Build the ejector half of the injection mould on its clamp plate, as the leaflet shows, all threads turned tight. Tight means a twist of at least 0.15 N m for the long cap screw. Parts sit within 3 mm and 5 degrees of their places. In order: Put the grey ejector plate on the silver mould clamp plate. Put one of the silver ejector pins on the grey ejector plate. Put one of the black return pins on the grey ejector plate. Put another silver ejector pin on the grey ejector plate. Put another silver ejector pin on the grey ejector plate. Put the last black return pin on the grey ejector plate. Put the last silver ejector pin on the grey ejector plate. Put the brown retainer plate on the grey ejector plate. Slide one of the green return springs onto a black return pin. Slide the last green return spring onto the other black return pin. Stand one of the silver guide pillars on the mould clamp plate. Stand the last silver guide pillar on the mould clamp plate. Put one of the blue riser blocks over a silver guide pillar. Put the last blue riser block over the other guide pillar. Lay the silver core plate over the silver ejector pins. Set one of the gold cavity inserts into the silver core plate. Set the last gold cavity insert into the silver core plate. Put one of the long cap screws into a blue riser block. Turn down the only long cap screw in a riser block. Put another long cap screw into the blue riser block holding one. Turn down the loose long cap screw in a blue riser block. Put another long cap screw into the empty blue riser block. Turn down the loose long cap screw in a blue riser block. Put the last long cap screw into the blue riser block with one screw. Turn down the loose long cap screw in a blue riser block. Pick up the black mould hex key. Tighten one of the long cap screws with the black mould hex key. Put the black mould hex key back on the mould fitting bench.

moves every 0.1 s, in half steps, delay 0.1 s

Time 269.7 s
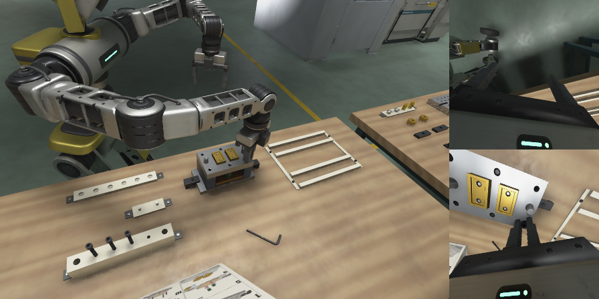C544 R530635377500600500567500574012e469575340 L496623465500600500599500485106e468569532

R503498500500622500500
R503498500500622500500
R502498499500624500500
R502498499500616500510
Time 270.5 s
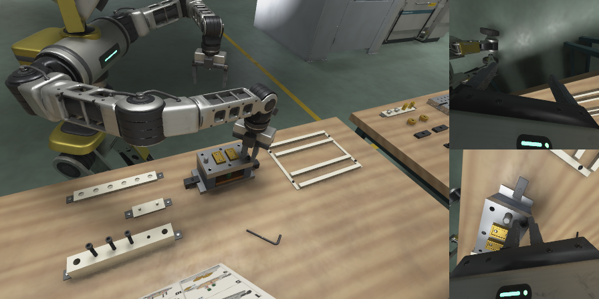C544 R531635377500600500591500458019e469573340 L496623465500600500599500485106e468569532

R500500500500382500500
R500502500500378500500
R500502500500378500500
R500500500500378500500
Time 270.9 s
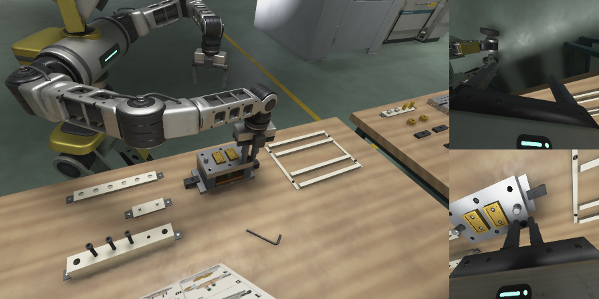C544 R531635377500600500587500550019e469575340 L496623465500600500599500485106e468569532

R500500500499376498500
R500500500499376498500
R500500500500378500500e500498500
R500500500500378500500
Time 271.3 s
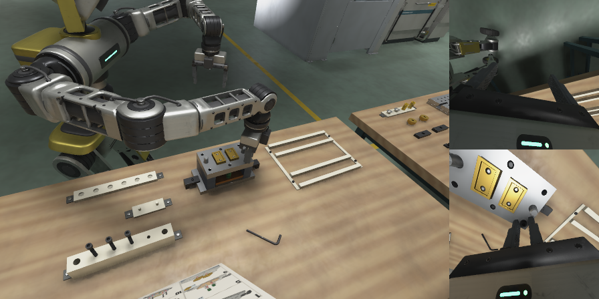C544 R531635377500600500515500599019e469575340 L496623465500600500599500485106e468569532

R500500500500378500500
R500500500500378500500
R500500500500376500500
R500500500500376500500
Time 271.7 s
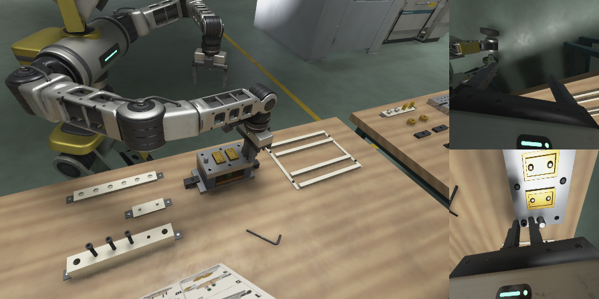C544 R531635377500600500432500573019e469576340 L496623465500600500599500485106e468569532

R500500500500378500500
R500500500500378500500
R500500500500378500500
R500500500500378500500
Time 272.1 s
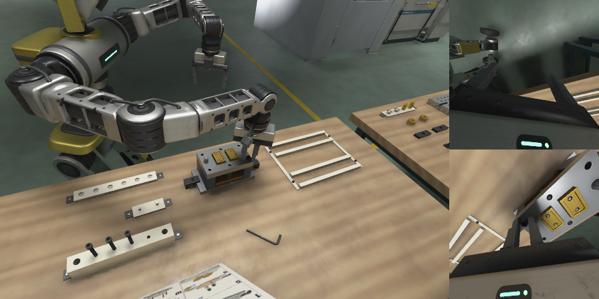C544 R531635377500600500400500504019e469577340 L496623465500600500599500485106e468569532

R500500500500378500500
R500500500500376500500
R500500500500376500500
R500500500500378500500
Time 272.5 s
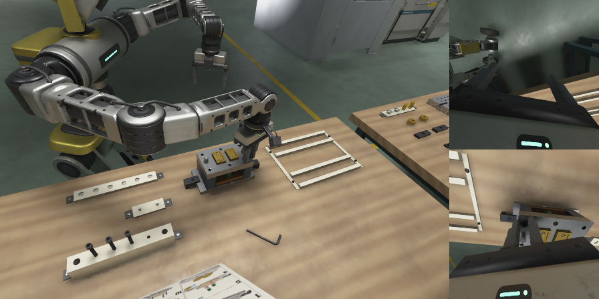C544 R531635377500600500435500424019e469578340 L496623465500600500599500485106e468569532

R500500500500378500500
R500500500500386500481
R500500500500426500500
hold
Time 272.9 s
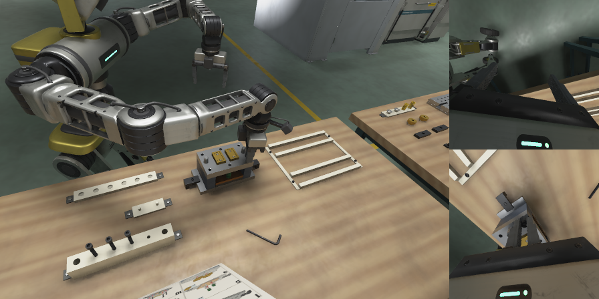C544 R531635377500600501513501401012e469578340 L496623465500600500599500485106e468569532

hold
hold
hold
R500500500500550500500e501490502
R500500500500600500500
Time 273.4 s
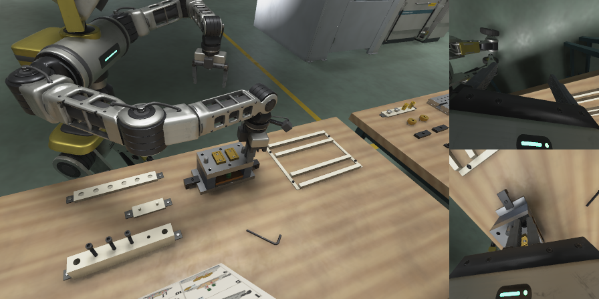C544 R531635377500600501505501400012e469578340 L496623465500600500599500485106e468569532

R500500500500620500500
R500500500500622500500
R500500500500622500500
R501500502500622500500
